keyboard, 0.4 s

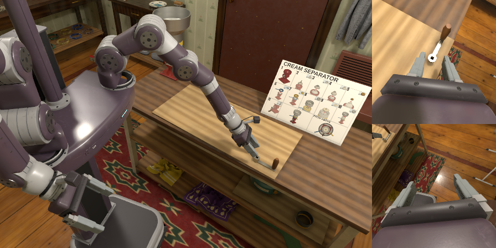R -210 624 349, 68 73 -1, -1 0 -100, 94. L 313 852 767, 63 74 -22, -33 0 -95, 44. Base. Camera 933, 1 68 74, 100 -1 0

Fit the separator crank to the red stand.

L> d4 f9 s1
